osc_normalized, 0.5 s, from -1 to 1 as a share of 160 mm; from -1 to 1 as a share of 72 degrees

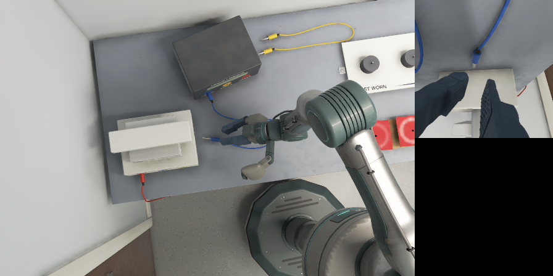R 464 317 977, 8 77 -63, -92 30 25, 23. Base. Camera 335 393 2311, 11 -2 -99, -21 -98 -1

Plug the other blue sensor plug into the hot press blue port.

[0.053, 0.158, -0.277, -0.001, 0.001, -0.007, 0.54, 0.000, 0.000, 0.000]
